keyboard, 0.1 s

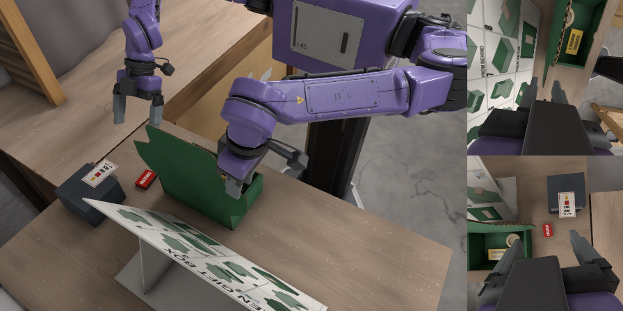R -270 552 603, -22 87 -44, -89 0 45, 94. L -23 526 394, -14 99 9, 55 0 83, 30. Camera 737, -5 75 66, 100 6 0

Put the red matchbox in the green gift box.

R> f22 x34
